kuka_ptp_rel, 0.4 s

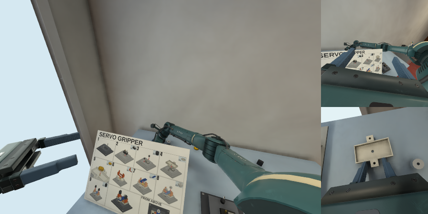R joints 61 33 -64 44 -81 55 -59, 661 -263 819, 38 49 -79, 79 -61 0, 42. L joints 37 38 -20 121 -70 57 -25, 400 49 1164, 9 -99 -7, -99 -9 12, 110. Torso joints 396. Base. Camera 111 -44 1360, 81 -44 -39, -48 -88 0

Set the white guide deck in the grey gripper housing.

R: PTP_REL {A1 0.11, A2 -0.49, A3 0.08, A4 -0.94, A5 0.35, A6 0.48, A7 -0.37}
R: GRIP(2.4)
